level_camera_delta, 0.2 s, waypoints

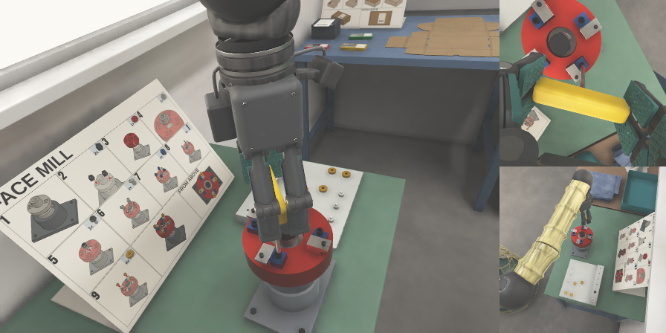R -8 249 264, -1 100 0, 18 0 -98, 83. Base. Camera 522, -8 61 79, 99 14 0

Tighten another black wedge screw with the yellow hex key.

R498500500500501500490 B500500500
